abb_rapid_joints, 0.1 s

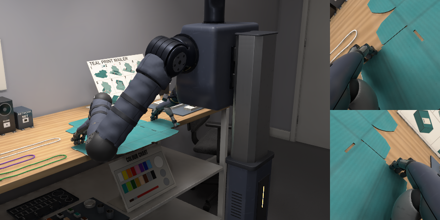R joints 38 54 -73 122 14 -72 74, 450 -204 863, 2 -5 -100, 100 0 2, 96, tips 15 -26 115, 21 120 115, 4 122 116, -12 119 114, -28 116 94. L joints 14 40 -34 118 20 -82 40, 461 220 867, -12 6 -99, -99 3 12, 96, tips 16 36 107, 21 -130 106, 4 -131 108, -13 -131 104, -30 -123 86. Torso joints 767. Base. Camera -639 1066 1418, 62 -73 -28, -76 -65 -1
T_ROB_R: MoveAbsJ [38.0,54.5,-73.3,122.3,13.6,-71.7,73.6], vmax, fine, tool0;
T_ROB_R: g_MoveTo 96.0;
T_ROB_R: Set_thumb [15.0,-26.0,115.0];
T_ROB_R: Set_index [21.2,120.4,115.3];
T_ROB_R: Set_middle [4.1,121.7,116.3];
T_ROB_R: Set_ring [-12.5,119.4,114.2];
T_ROB_R: Set_little [-27.8,115.7,93.5];
T_ROB_L: MoveAbsJ [14.2,39.8,-33.5,117.5,20.2,-81.6,39.6], vmax, fine, tool0;
T_ROB_L: g_MoveTo 96.0;
T_ROB_L: Set_thumb [15.5,35.9,106.6];
T_ROB_L: Set_index [21.2,-130.2,106.4];
T_ROB_L: Set_middle [3.9,-130.9,107.5];
T_ROB_L: Set_ring [-12.7,-130.8,104.3];
T_ROB_L: Set_little [-30.1,-122.7,86.3];
Set_torso [766.9];
Set_base [0.0,0.0,0.0];

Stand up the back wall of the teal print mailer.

T_ROB_R: MoveAbsJ [37.7,54.6,-73.5,122.4,14.1,-72.0,73.6], vmax, fine, tool0;
T_ROB_R: Set_thumb [15.0,-29.0,113.0];
T_ROB_R: Set_index [21.2,121.4,113.9];
T_ROB_R: Set_middle [4.1,122.7,114.8];
T_ROB_R: Set_ring [-12.5,122.8,111.2];
T_ROB_R: Set_little [-28.9,118.5,90.7];
T_ROB_L: MoveAbsJ [14.3,39.8,-33.5,117.8,20.6,-82.2,39.6], vmax, fine, tool0;
T_ROB_L: Set_thumb [15.5,26.9,114.6];
T_ROB_L: Set_index [21.2,-119.7,115.9];
T_ROB_L: Set_middle [3.9,-119.9,117.0];
T_ROB_L: Set_ring [-12.7,-120.8,112.8];
T_ROB_L: Set_little [-28.1,-112.7,96.3];
